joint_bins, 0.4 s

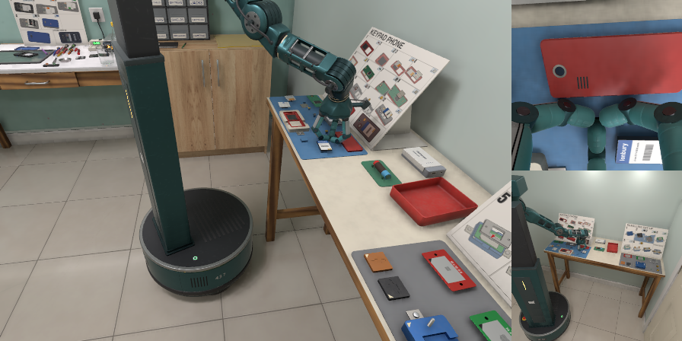R joints 65 41 35 39 -87 71, 346 -405 -2, 0 0 -100, -79 -61 0, 6, tips 0 -12 137, 10 6 137, -9 5 137. Torso joints 749. Base. Camera -272 -1011 482, 40 70 -59, 87 -49 2

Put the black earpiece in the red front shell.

129 117 157 130 121 148 0 128 128 128 128 128 128 128 128 128 128 128 128 128
